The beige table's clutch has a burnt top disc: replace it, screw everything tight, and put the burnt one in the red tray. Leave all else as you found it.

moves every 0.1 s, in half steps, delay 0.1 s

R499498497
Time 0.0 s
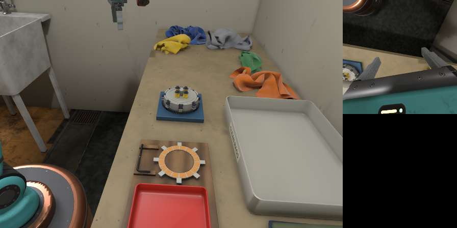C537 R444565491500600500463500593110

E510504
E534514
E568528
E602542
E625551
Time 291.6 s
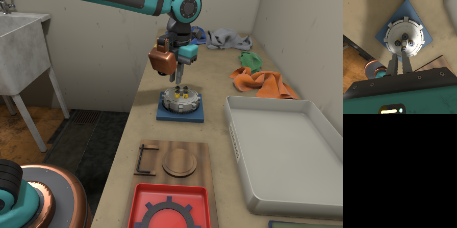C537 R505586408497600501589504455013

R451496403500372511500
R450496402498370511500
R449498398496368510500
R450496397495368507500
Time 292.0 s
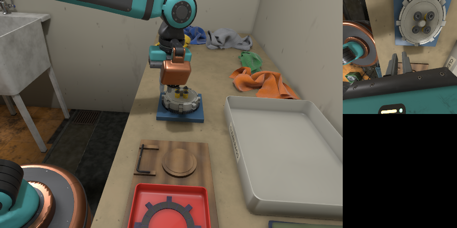C537 R496585389491599496592510537013

R451498396493368508500
R452496397491368506500
R456498399490368504500
R457498401490370502500
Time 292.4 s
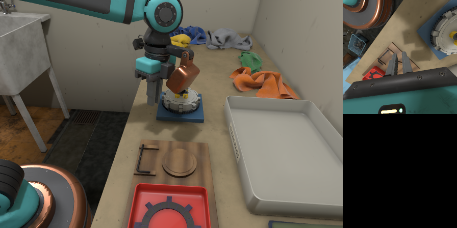C537 R489585374493599487549515586013

R459496402489374500500
R460496405490376500500
R462498409490378498500
R466506414490382497500
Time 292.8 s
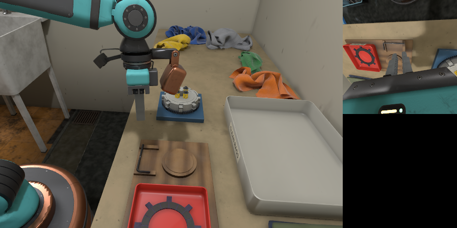C537 R482585357505598480478520595013

R471514421491388495500
R478526431492392493500
R489544449493394492500
R500560465495396491500
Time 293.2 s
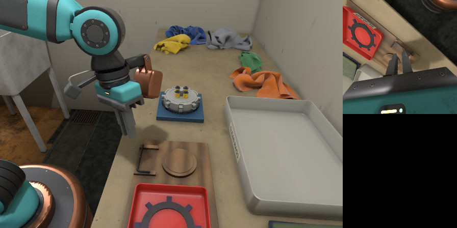C537 R478588344520597484425525561013

R508566480497404492500
R512562492497416493500
R508544499498440494500
R504524501499466496500
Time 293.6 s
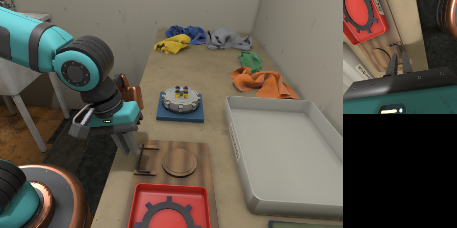C537 R479599341530595496405530512013

hold
hold
hold
R506520500500504500500
R514542500500506500500
